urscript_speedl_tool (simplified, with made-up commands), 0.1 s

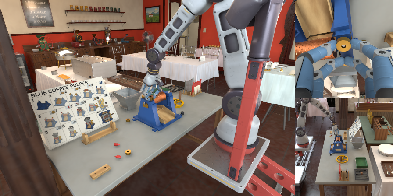R 0 369 924, -15 97 20, -81 -1 -58, 20, tips 18 -18 147, 18 18 146, -18 6 142, -18 -6 142. Base. Camera 550, -1 38 92, 100 3 0

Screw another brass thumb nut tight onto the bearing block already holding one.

speedl(in_tool([0.001, -0.024, -0.001, 0.41, 0.03, 1.52]), a=5)
rq_move(244)
set_thumb([0.004, -0.020, 0.006])
set_index([0.000, 0.026, 0.011])
set_middle([0.000, 0.021, 0.011])
set_ring([0.000, -0.021, 0.011])
set_base([0.000, 0.000, 0.00])
